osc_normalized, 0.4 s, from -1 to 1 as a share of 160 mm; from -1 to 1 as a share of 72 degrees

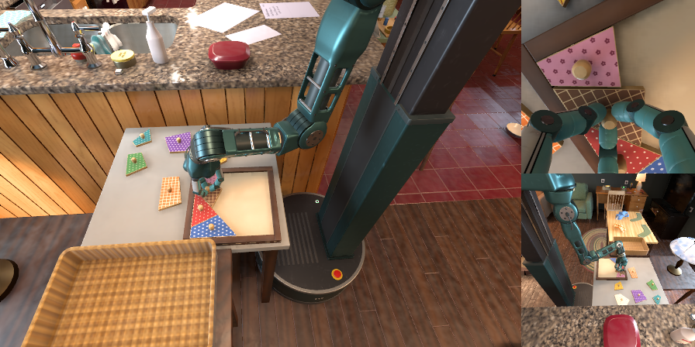R 421 61 775, 1 2 -100, -56 83 1, 9, tips 0 -11 152, 11 7 152, -12 7 152. Base. Camera 310 537 1414, -7 -63 -77, -100 9 2

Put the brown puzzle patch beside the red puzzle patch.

[0.002, -0.005, -0.006, 0.000, 0.000, 0.000, 0.81, 0.000, -0.114, 0.052, 0.145, 0.086, 0.079, -0.142, 0.084, 0.081, 0.000, 0.000, 0.000]
